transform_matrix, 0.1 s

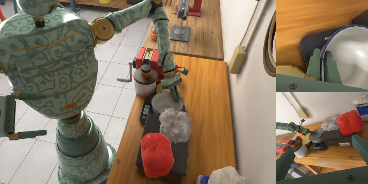R 384 -114 362, 23 94 -26, 91 -30 -28, 110. L 362 477 74, 57 -1 -82, 24 -95 18, 9. Camera 881 -85 878, -59 37 -72, 53 85 1
right matrix: 0.340 0.912 0.231 0.384 0.170 -0.301 0.938 -0.114 0.925 -0.280 -0.258 0.362; gripper: 0.110
left matrix: 0.785 0.243 0.570 0.362 0.300 -0.954 -0.007 0.477 0.542 0.176 -0.822 0.074; gripper: 0.009

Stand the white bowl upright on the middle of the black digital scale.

right matrix: 0.340 0.912 0.231 0.385 0.170 -0.301 0.938 -0.114 0.925 -0.280 -0.258 0.362
left matrix: 0.785 0.243 0.569 0.362 0.300 -0.954 -0.007 0.476 0.541 0.176 -0.822 0.074; gripper: 0.036
